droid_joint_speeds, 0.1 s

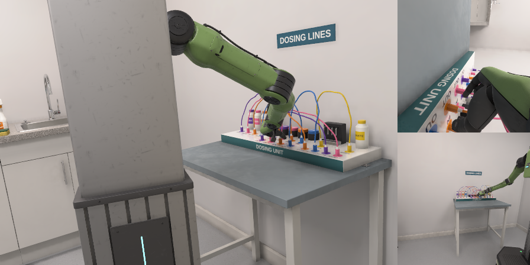R joints -16 59 71 -2 -1, 443 -648 883, 39 -73 -56, 89 46 1, 32, tips 15 14 124, 15 79 125, 7 43 74, -10 40 66. Torso joints 772. Base. Camera -882 6 1220, 96 -22 -19, -24 -97 -9

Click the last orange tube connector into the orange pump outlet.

[-0.77, 0.67, 1.02, -0.89, 0.85, 0.67, 0.000, 0.000, 0.000, 0.000, 0.000, 0.000, 0.000, 0.000, 0.000, 0.000, 0.000, 0.000, 0.001, 0.000, 0.000, 0.00]
